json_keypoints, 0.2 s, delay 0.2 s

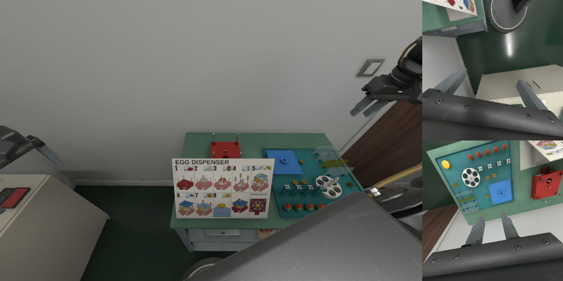R 329 -667 458, 18 -2 -98, 39 92 5, 36. L 430 280 461, 0 0 -100, -71 71 0, 110. Base. Camera 124 -30 775, 63 -26 -73, -38 -93 0
{"right": {"points": [307.4, -664.2, 576.1, 318.1, -692.6, 456.6, 340.0, -640.9, 459.6]}, "left": {"points": [430.3, 279.6, 580.6, 384.0, 325.6, 460.8, 476.0, 233.7, 460.5]}, "base": [0.0, 0.0, 0.000]}

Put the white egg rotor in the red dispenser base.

{"right": {"points": [251.4, -722.6, 493.5, 259.9, -747.0, 373.0, 288.2, -698.7, 378.4]}, "left": {"points": [430.5, 279.3, 580.6, 384.2, 325.5, 460.8, 476.2, 233.7, 460.4]}}
